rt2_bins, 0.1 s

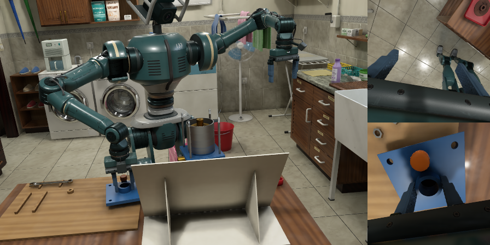R 423 -313 873, 0 1 -100, 20 98 1, 46. L 396 405 1168, 0 0 -100, 0 -100 0, 110. Base. Camera 1474 -507 1463, -87 37 -33, 41 91 -6

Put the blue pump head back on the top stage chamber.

0 129 132 147 128 128 128 172 128 128 128 128 128 128 0 128 128 128
